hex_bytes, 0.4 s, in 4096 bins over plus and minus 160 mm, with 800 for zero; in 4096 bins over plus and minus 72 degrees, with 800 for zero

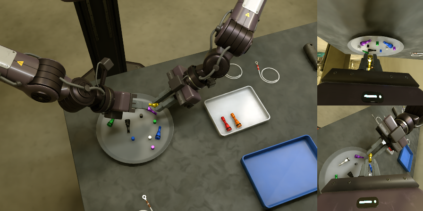R -39 721 399, 68 68 26, 72 -57 -40, 9. L 7 756 420, -73 64 -25, 32 0 -95, 15. Base. Camera 824, 1 88 48, 100 -1 0

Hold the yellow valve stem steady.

7FE800858800800800FFF800800800800800800FFF800800800
